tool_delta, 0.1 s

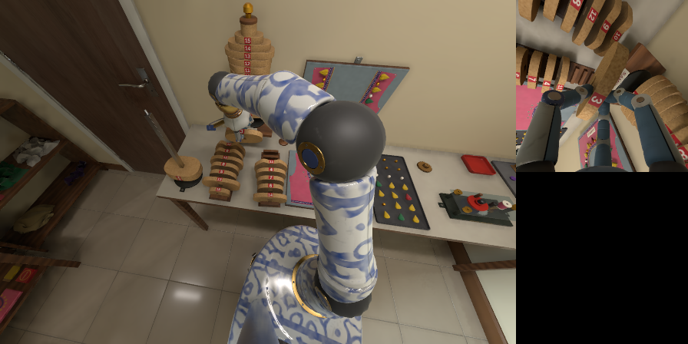R -62 478 495, 9 92 38, 8 -39 92, 11, tips 0 -23 147, 7 7 142, -6 7 143. Base. Camera 743, 0 84 53, 100 0 0

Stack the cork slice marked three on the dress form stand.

R538507463484499502489t500530483i496481492m506478490 B500500500
